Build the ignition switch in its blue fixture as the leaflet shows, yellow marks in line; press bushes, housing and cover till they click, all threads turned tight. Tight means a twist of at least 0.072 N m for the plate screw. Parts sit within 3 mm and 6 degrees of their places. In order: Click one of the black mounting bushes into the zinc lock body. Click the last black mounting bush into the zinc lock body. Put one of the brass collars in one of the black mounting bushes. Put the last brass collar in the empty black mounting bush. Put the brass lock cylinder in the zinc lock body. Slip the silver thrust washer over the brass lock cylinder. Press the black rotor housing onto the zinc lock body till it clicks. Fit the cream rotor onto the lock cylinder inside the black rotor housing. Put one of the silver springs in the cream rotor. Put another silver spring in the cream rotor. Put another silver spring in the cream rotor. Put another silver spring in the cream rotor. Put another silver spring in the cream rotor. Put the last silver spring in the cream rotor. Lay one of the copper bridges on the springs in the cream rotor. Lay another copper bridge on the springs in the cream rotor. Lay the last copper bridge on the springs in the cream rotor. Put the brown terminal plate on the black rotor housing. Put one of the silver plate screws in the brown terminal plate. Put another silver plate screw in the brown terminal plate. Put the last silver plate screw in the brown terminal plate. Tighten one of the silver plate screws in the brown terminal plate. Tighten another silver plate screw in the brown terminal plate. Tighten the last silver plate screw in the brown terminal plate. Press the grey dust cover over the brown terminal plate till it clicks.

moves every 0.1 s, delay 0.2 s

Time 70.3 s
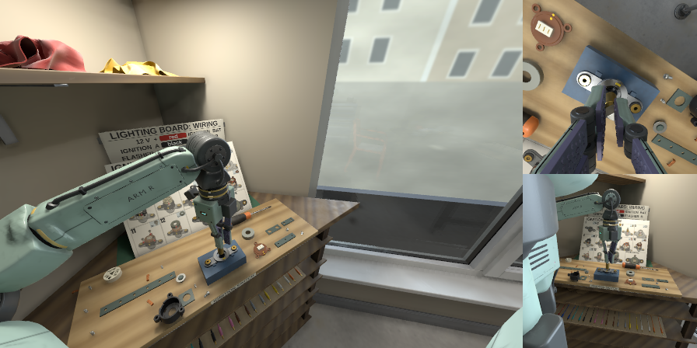C528 R473591330500600500459500409008e410555270

R500505500e500498497
R500505500e499501499
R500506500e499503500
R500506500e499503500
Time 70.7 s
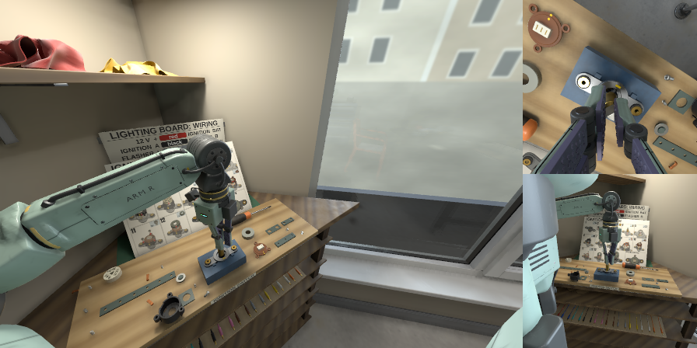C528 R473592330500600500458500409008e411553268

R500506500e499503500
R500506500e499502500
R500500500
hold
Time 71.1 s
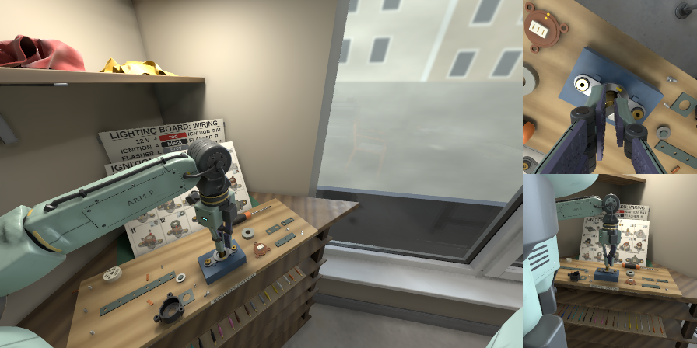C528 R473594330500600500458500409008e410554268

hold
hold
hold
hold
R500496500
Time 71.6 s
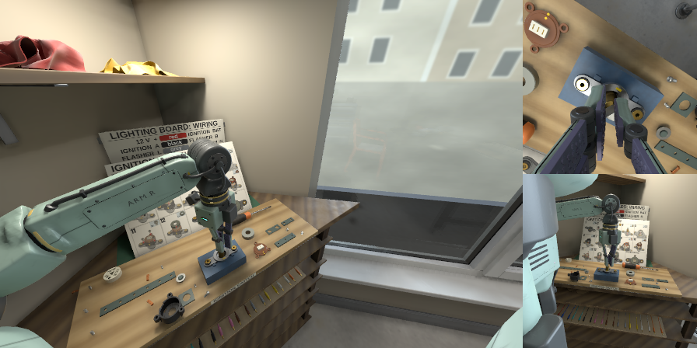C528 R473595330500600500458500409008e410554268

R500492500
R500490500
R500490500
R500492501
R500494500
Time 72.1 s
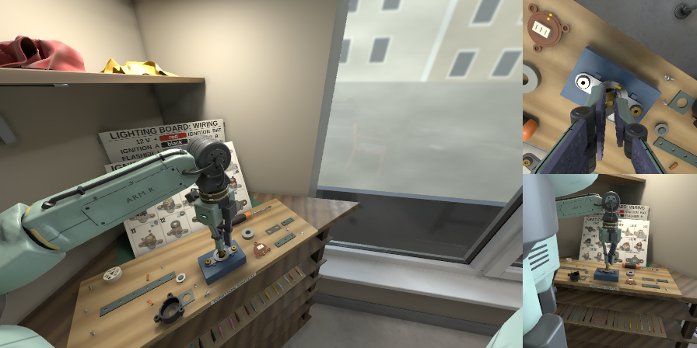C528 R473592330500600500458500409008e411553268

R500497500
hold
hold
hold
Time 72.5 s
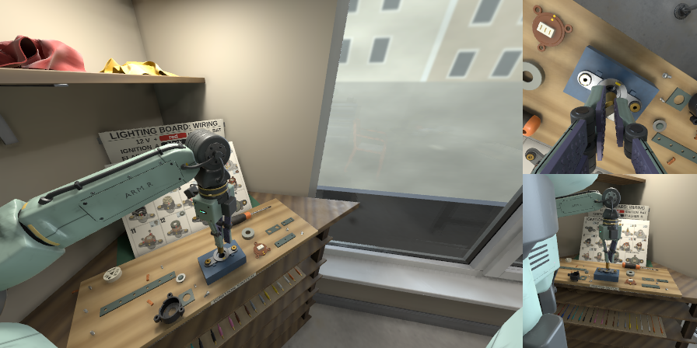C528 R473590330500600500459500409008e411552268

R500500500500490500500
R500499501500479500500e503487493
R500499502500464500500
R499500503500454500500e505484492
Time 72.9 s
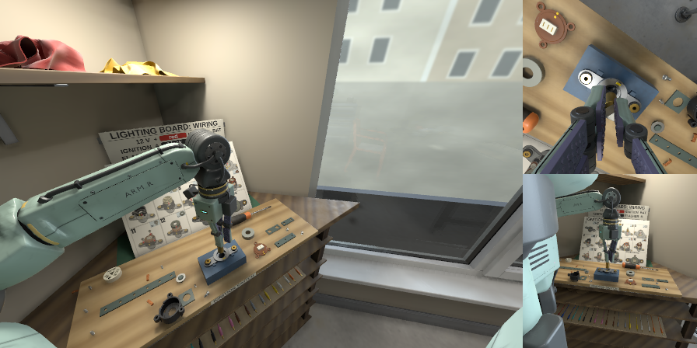C528 R473590330500600500467500406008e411551268

R499500503500447500500e503492496
R498500503500445500500e500500500
R498499502500445500500e499503501
R498500502500446500500e500498498
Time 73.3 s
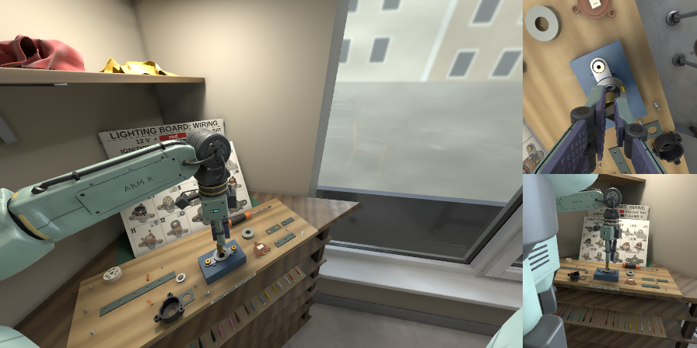C528 R473589331500600500540500408008e413545266

R498500501500446500500e500500499
R497500501500445500500e500498497
R497500500500445500500e499500498
R497500500500446500500e499500498
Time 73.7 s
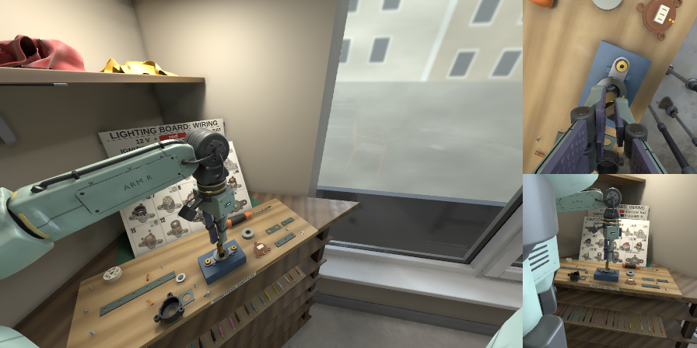C528 R472589332500600500588500453008e413545265

R497500499500446500500e498502498
R497500498500445500500e499502498
R498499498500445500500e498502498
R498500498500446500500e500498496
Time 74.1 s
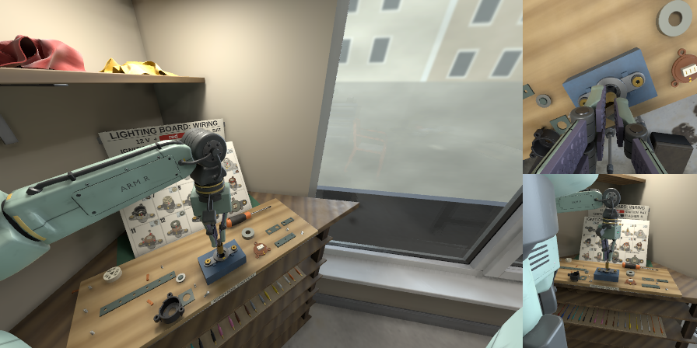C528 R471589331500600500596500528008e413545264

R498500497500446500500e499500497
R499500497500446500500e500498496
R500499497500446500500e500498497
R500500497500445500500e500499497
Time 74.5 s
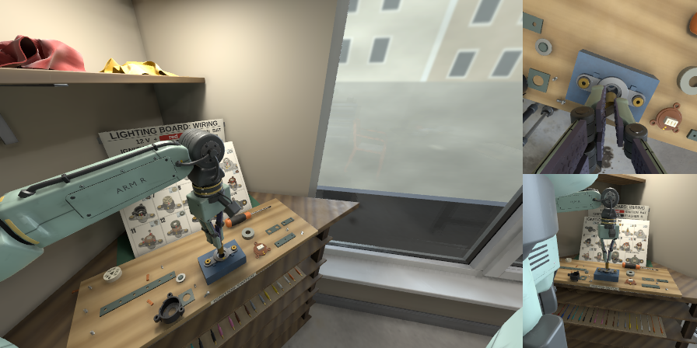C528 R470589330500600500550500587008e412545263

R501500497500446500500e501496496
R501500498500448500500
R502500498500457500500
R501500498500470500500e504490494
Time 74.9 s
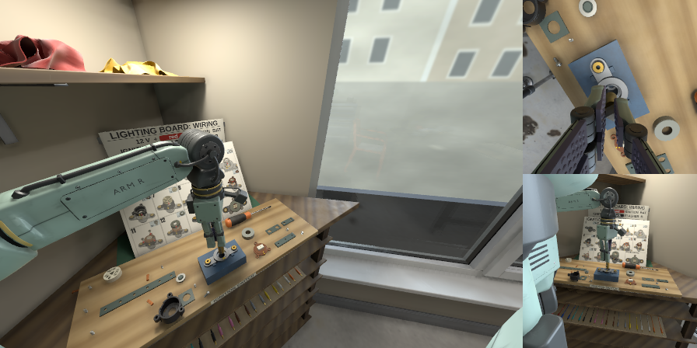C528 R470589329500600500476500597008e413545261

R501500499500484500500
R500500500
R500500500500499500500
hold
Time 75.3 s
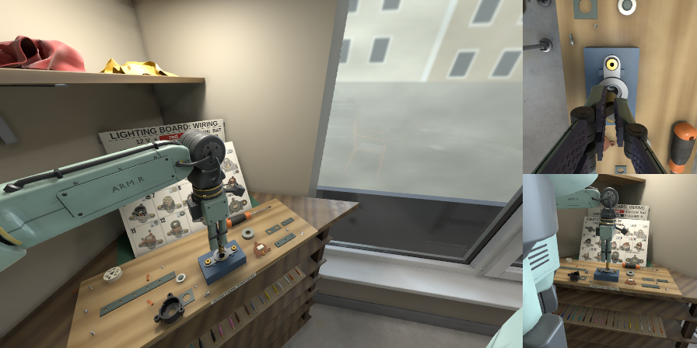C528 R471590329500600500443500582008e414540259

hold
R500501500500503500500
R500503501500505500500
R499504501500504500500
R499504501500502500500
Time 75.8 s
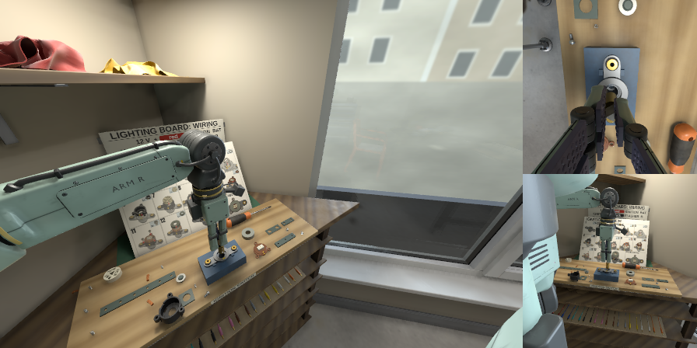C528 R470590329500600500443500582008e414540259

R500503500
R500503500
R500504500
R500505500
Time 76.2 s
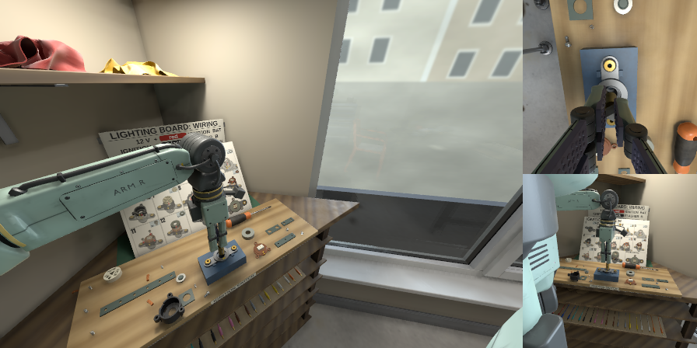C528 R470591329500600500447500585008e414541260

R500506500
R500506500
R500506500
R500506500
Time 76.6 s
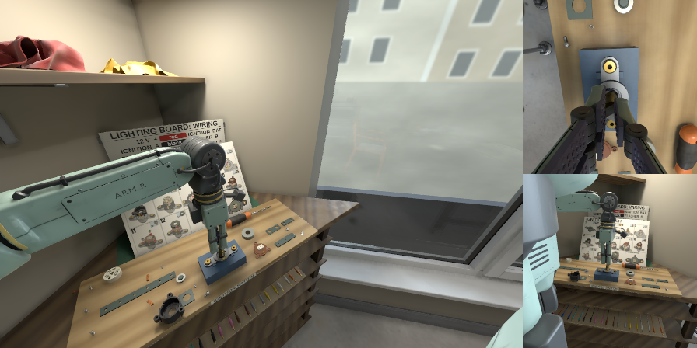C528 R470593329500600500447500585008e413542260

R500506500
R500506500
R501506500
R501506500
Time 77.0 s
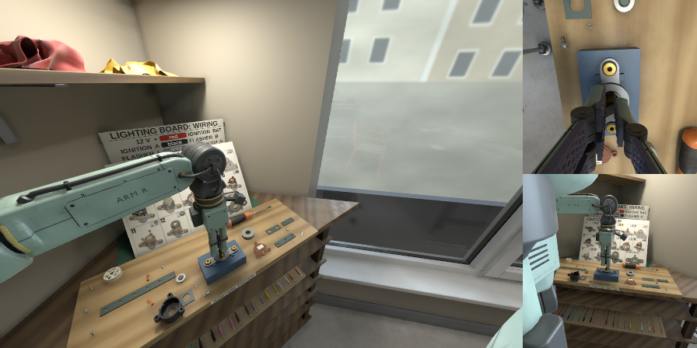C528 R470596329500600500447500585008e413543260

R500506500
R500506500
R500506500
R500505500
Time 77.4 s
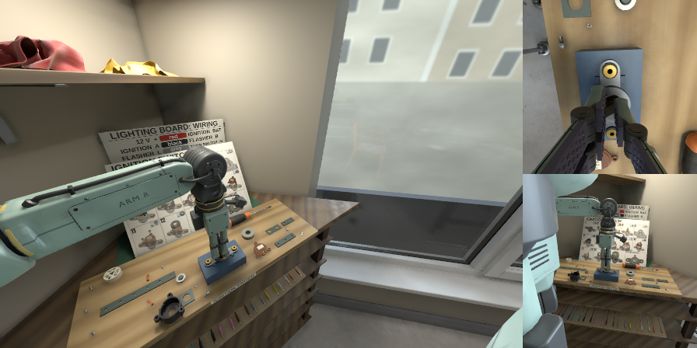C528 R470598329500600500447500585008e412544260

hold
hold
hold
R500500500500500500512
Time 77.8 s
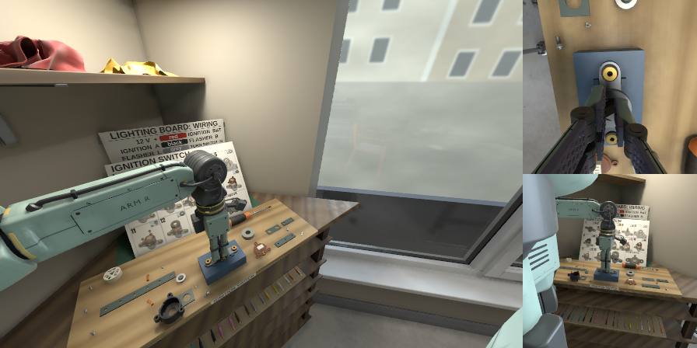C528 R470600329500600500447500585008e412545260

hold
hold
hold
hold
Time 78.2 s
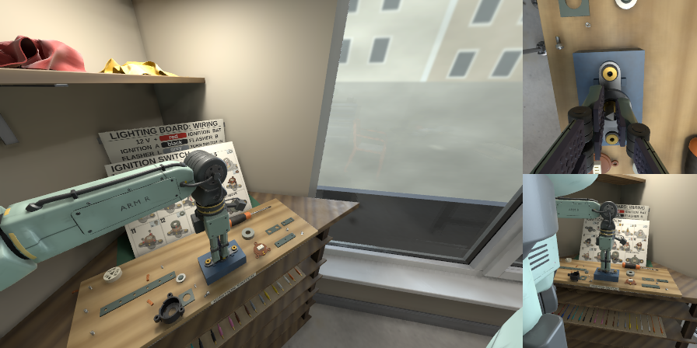C528 R470600329500600500447500585015e412545260

hold
R500498500
R500495500
R500492500
R500492500
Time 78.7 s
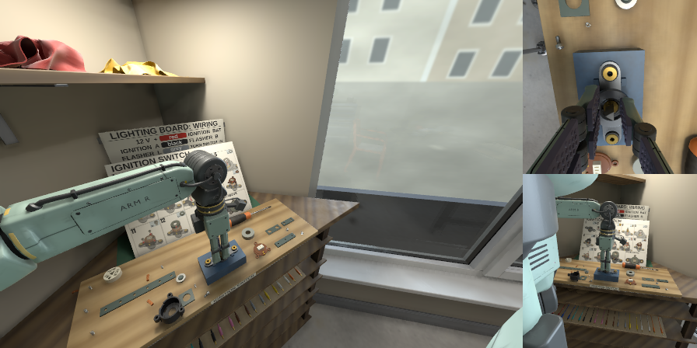C528 R470600329500600500447500585020e412545260

R500493500
R500495500
hold
R500499500
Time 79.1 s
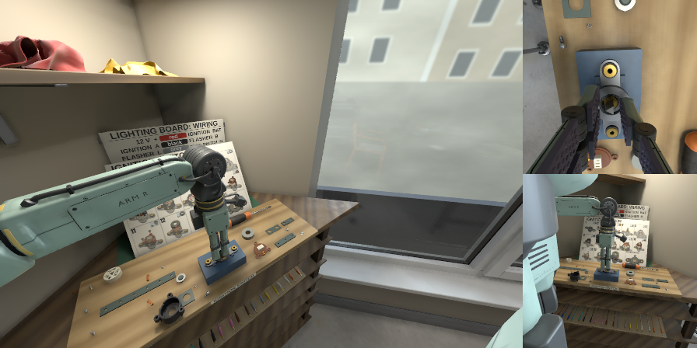C528 R470597329500600500447500585020e412544260

hold
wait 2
R500497500500501500500
R497495499500503500515
R485495493500512500500
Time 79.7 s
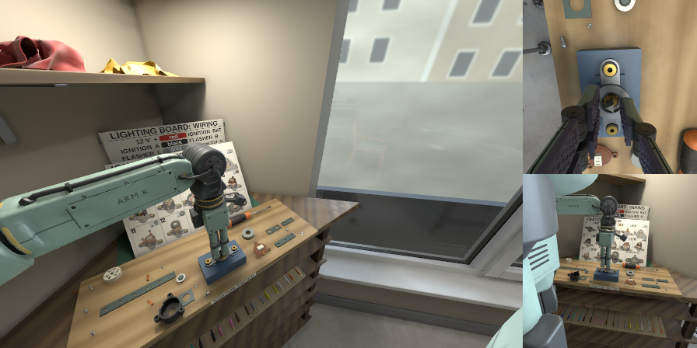C528 R470596329500600500447500585020e413544260

R470498487500522500500
R456502481500533500500
R450506478500538500500e481539465
R457515481499534500500e488525464
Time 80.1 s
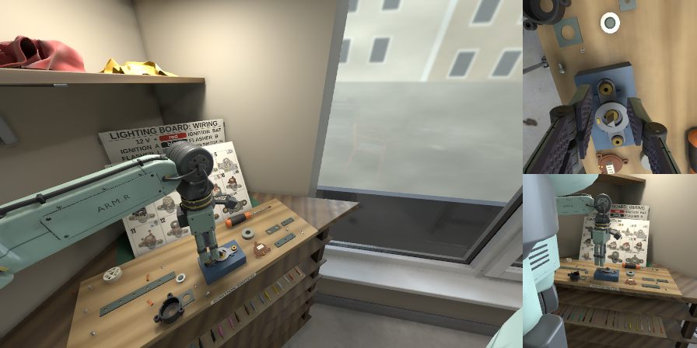C528 R462595326500600500466500594035e410548256

R470523486499524500500e495513471
R485524493499513501500
R494519498
R499511500
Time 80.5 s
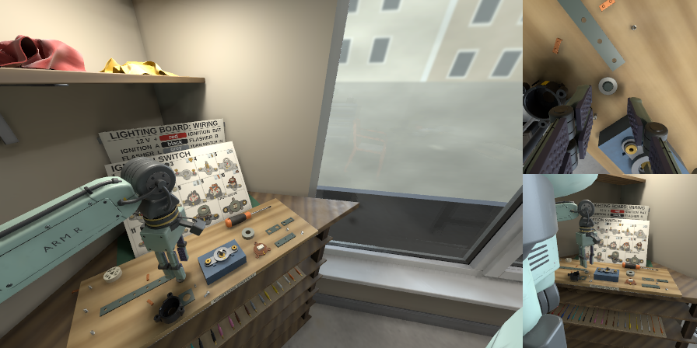C528 R447601319501600500507500600035e404559242

hold
hold
hold
R500505500
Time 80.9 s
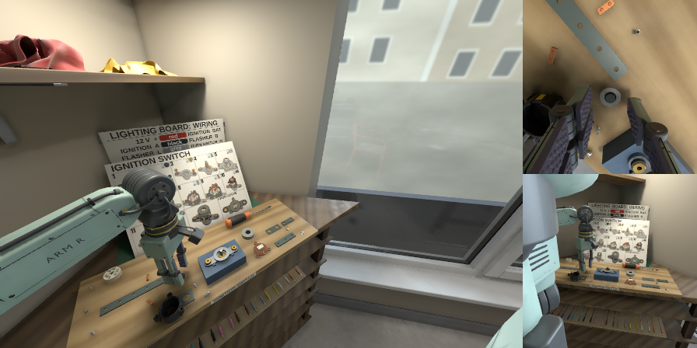C528 R446605318500600499509501600035e404561241

R500509500
R500511500
R499509500
R499507500
R500504500
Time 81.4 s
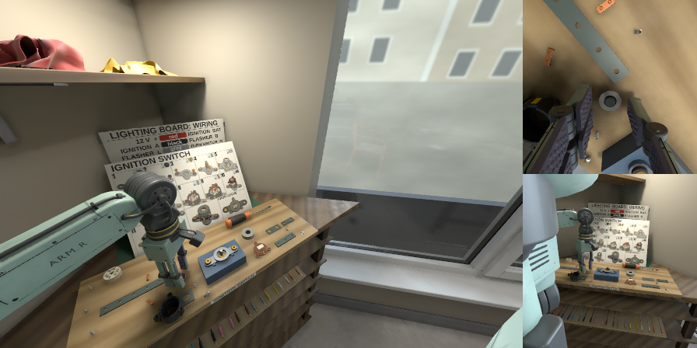C528 R446608318500600499509501600035e403563241

R500502500
hold
R500500500501500500484
hold
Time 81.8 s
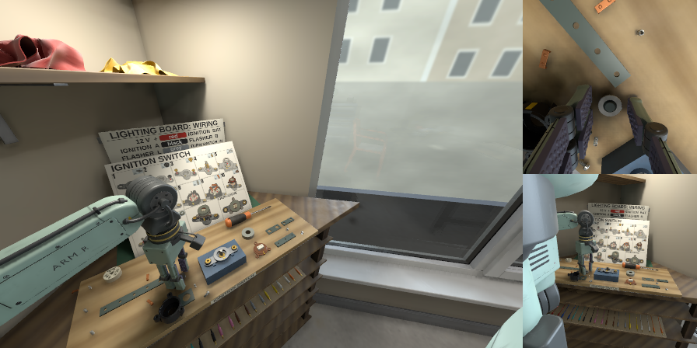C528 R446610318500600499509501600035e403564241

R500500500500500500500
hold
hold
hold
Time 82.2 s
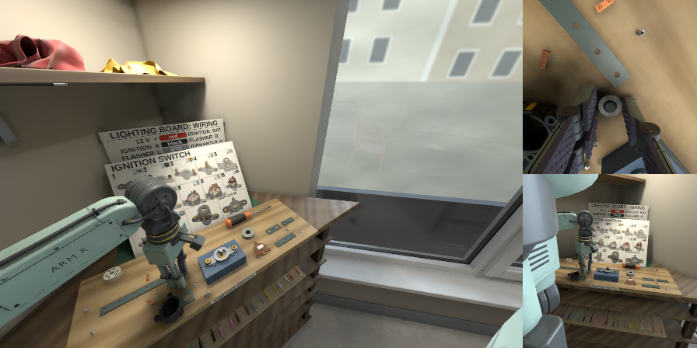C528 R446610318500600500509500600023e403564240

R500500500500500500496
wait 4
R501490500
R503478502500503500500
R513468506500513500500
R525466512500525500500e505486529
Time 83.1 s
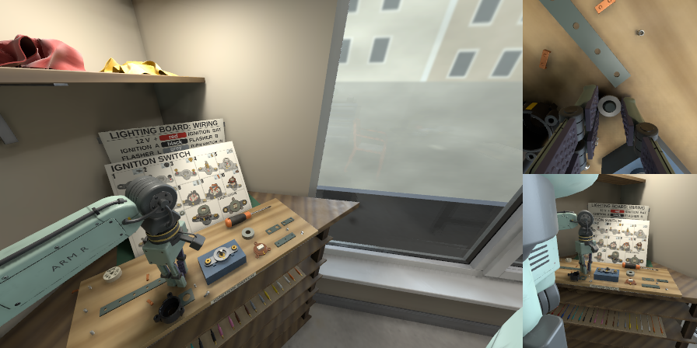C528 R446609318500600500509500600023e403563241

R538474518500537500500e508483540
R545485521500544500500e512480543
R544496520500543500500e512489544
R538501518500538500500e510501542
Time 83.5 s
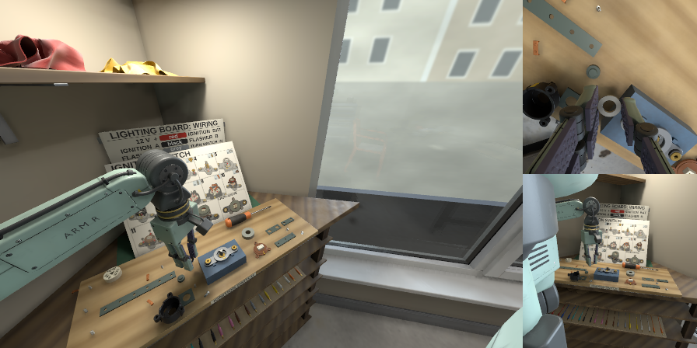C528 R455596323500600500540500592023e405558251

R525503511500525499500e506506528
R513505505500512499500
hold
hold
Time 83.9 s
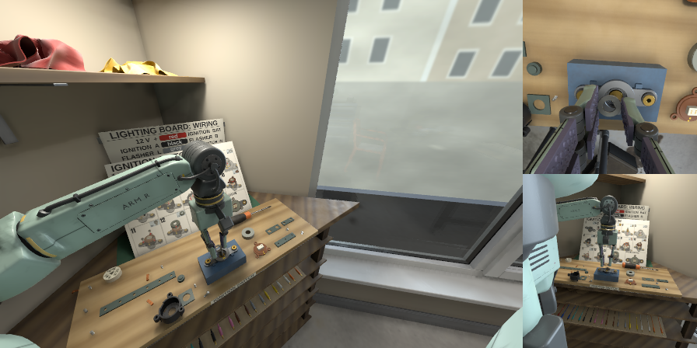C528 R471596330499600499580501559023e409555267

hold
R500500501
hold
R500501500
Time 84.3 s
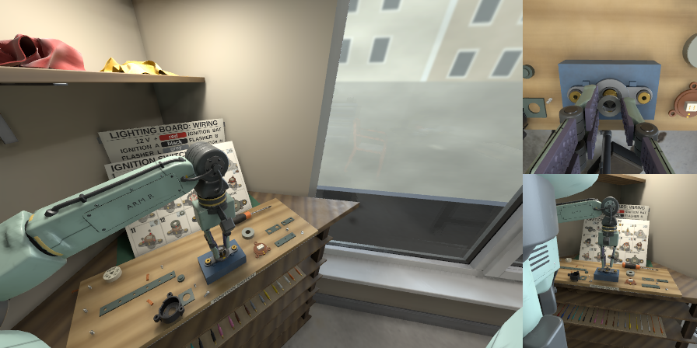C528 R472596330500600500582500557023e409556268

R500502499
R500503500
R500503500
R500503500
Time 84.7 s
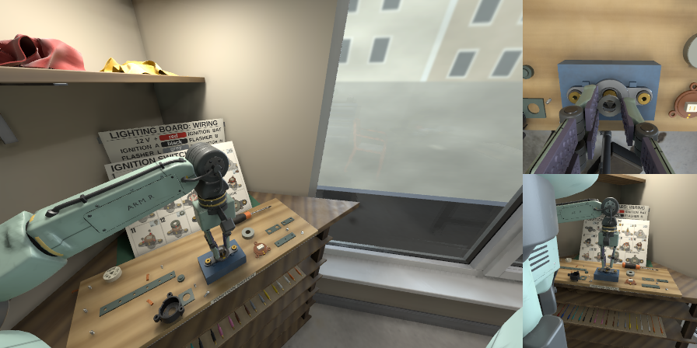C528 R472597330500600500582500558023e409556268

R500503500
R500504500
R500505500
R500506500
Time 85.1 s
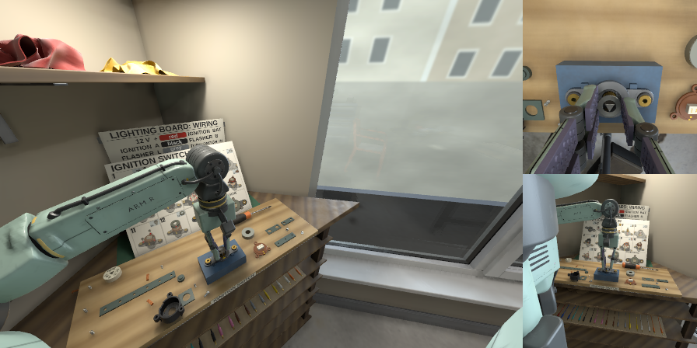C528 R472598330500600500582500558023e409557268

R500505500
R500503500
hold
hold
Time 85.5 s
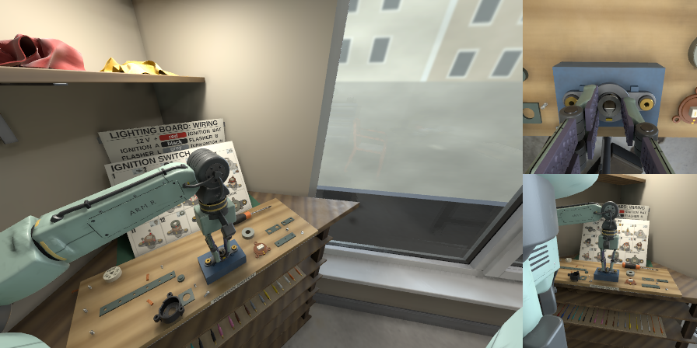C528 R472600330500600500582500558023e409558268

R500500500500500500510
R500500500500500500506
hold
hold
hold
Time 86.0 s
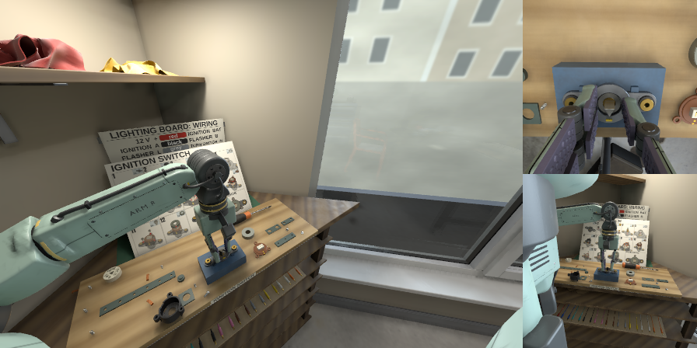C528 R472600330500600500582500558028e409558268

R500496500
R500492500
R500489500
R500490500
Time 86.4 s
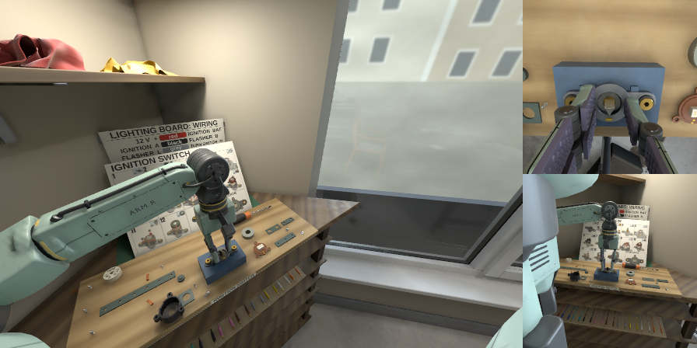C528 R472599330500600500582500558029e409558268

R500492500
R500495500
hold
hold
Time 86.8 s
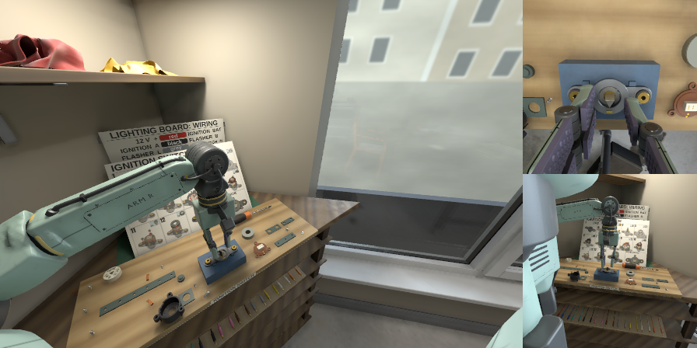C528 R472596330500600500582500558029e410556268

R498498497500509500539
R495496493500519500500e497504495
R491496488500530500500e495499485
R489498485500539500500e495495478
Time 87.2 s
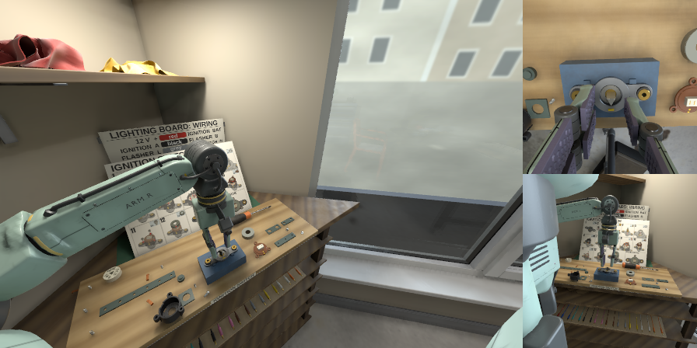C528 R471595329500600500586500551031e409556268

R488499483500545500500e495495474
R487500482500547500500e495499475
R487500482500547500500e495499474
R487500482500547500500e495503476
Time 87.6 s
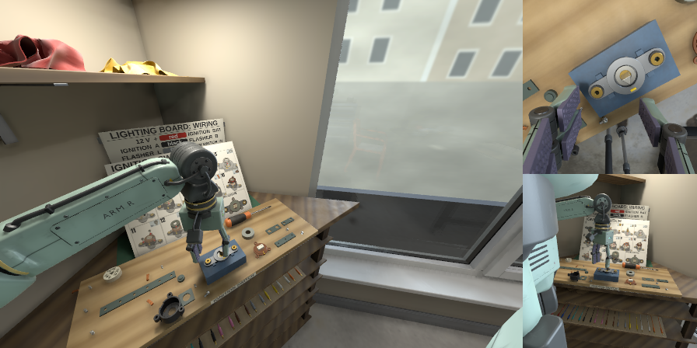C528 R467594323500600500600500498063e407556260

R487500482500548500500e497501476
R487500482499548500500e498498474
R487500482500548501500e500494471
R487500483500547501500e499501475
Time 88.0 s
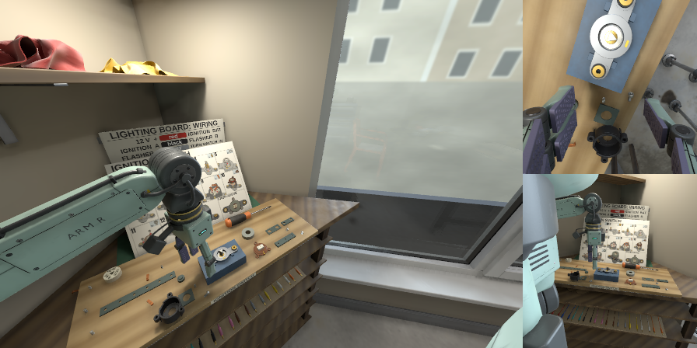C528 R461595315500600500571500430068e405556247

R487500483500546500500e499504476
R487500483499547500500e500501474
R487500482499547500500e503496472
R487501482500548500500e505496471
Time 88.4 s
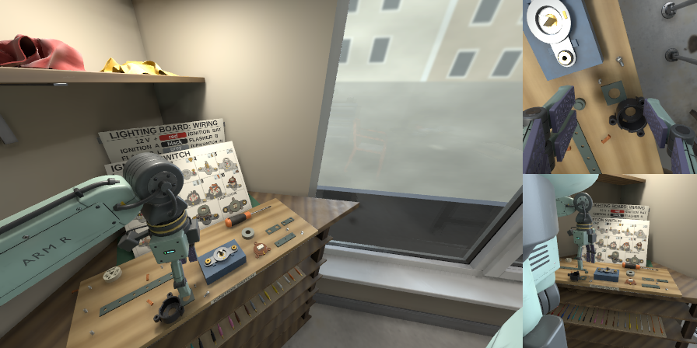C528 R456594309500600500522500402068e405557239

R487506483500546500500e503502472
R488511484500544500500e502506473
R491514487500535500500e504502477
R494513491500525500500e503502483
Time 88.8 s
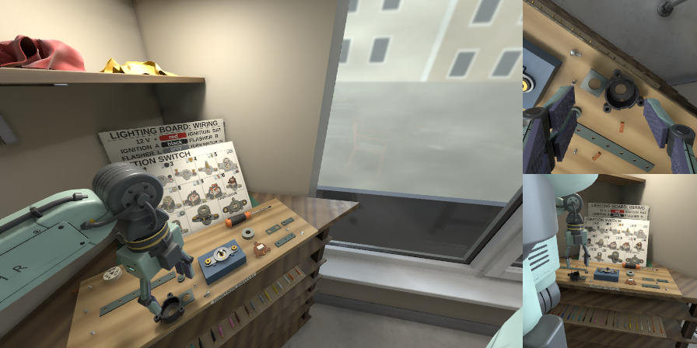C528 R451596301500600500456500410068e406557227

R497508495500514501500
R499504498
hold
hold
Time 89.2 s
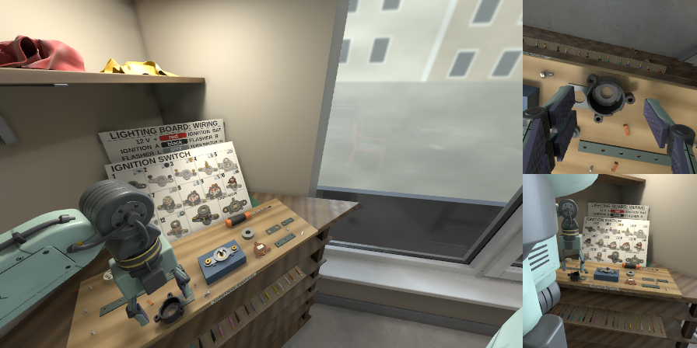C528 R448600298500600500430500428068e407558220

R499504500
R498509500
R498511500
R499510501
R500509500
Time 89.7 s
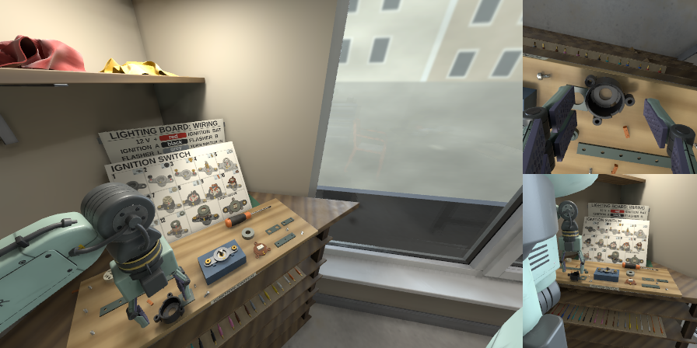C528 R448602298500600500431500428068e407560220

R500507500
R500504500
R500502500
hold
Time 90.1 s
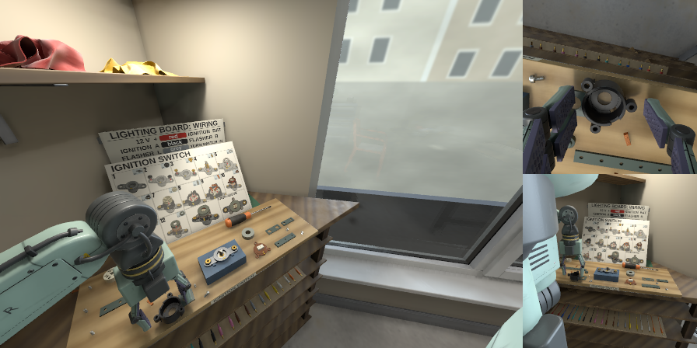C528 R448606298500600500431500428068e406562220

hold
R500500500500500500468
hold
hold
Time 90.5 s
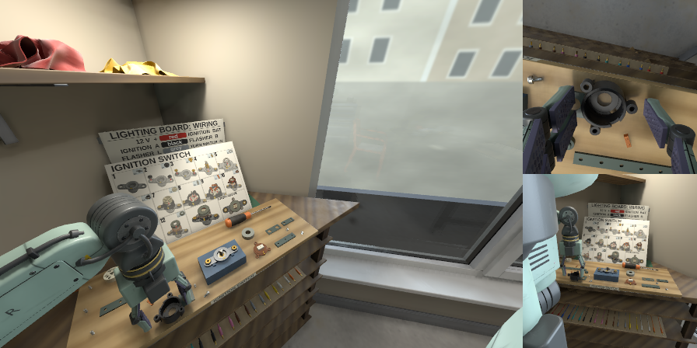C528 R448606298500600500431500428068e406562220

hold
hold
hold
hold
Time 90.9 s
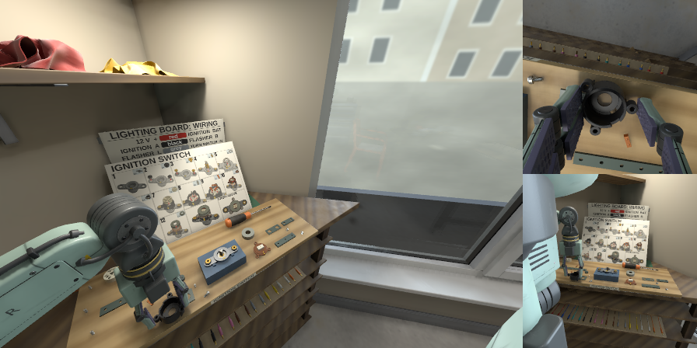C528 R448606298500600500431500428054e406562220

hold
hold
hold
R500490500e502493499
R501480501500498500500e504486501
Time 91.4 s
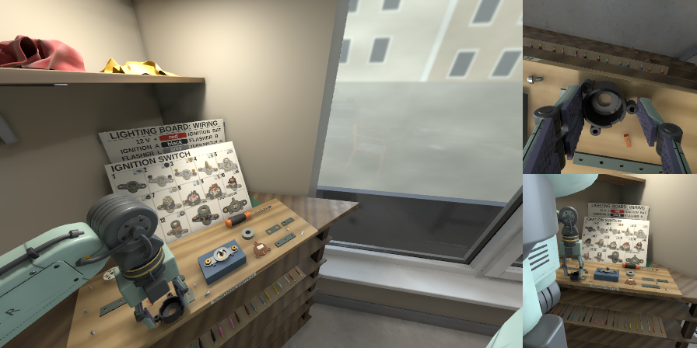C528 R448606298500600500431500428053e406562220

R504469505500489500500e507474505
R508466510499479500500e510465510
R513470516500467500500e514458514
R516479520500459500500e507473522
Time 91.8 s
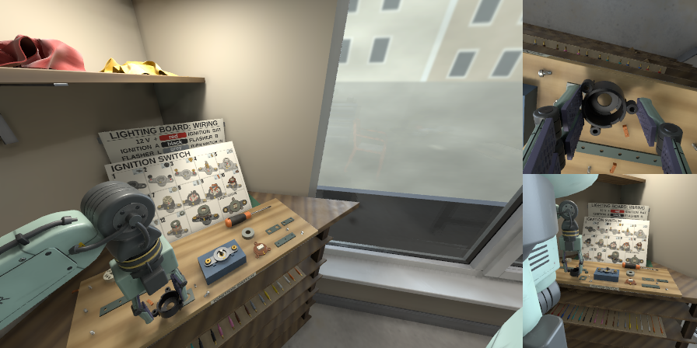C528 R448599299500600500435500424053e408557220

R517488522500454500500e500488530
R517496523500454499500e496498534
R517500523501453500500e496501534
R517501522501454500500e496504534
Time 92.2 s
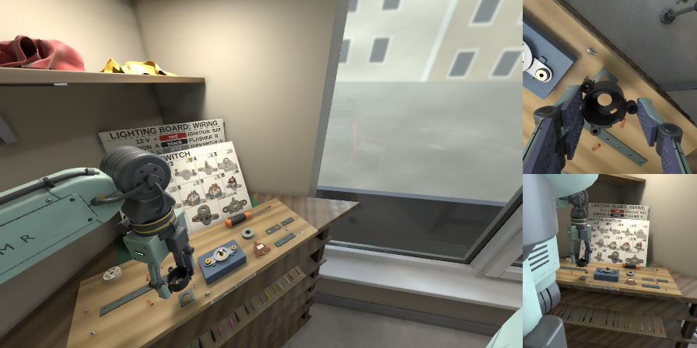C528 R454590306499600500483499401053e411545229

R517501522501453500500e498505535
R518500523500452500500e500503535
R518500522500453500500e503500533
R517500521501454500500e504500530
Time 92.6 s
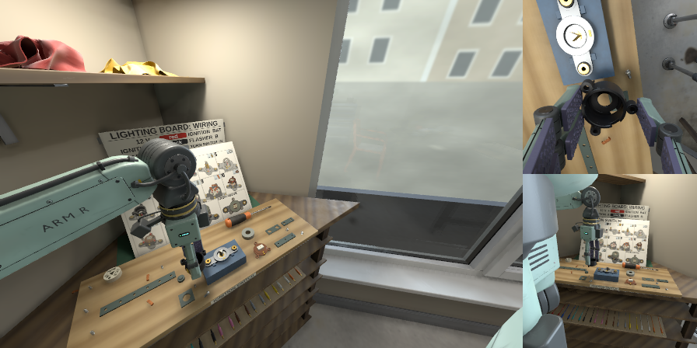C528 R461590316500600500547500412053e409545244

R517500522501453500500e504501530
R517502521501454500500e505502529
R514504518500463499500e505502524
R510505512500474500500e504499514
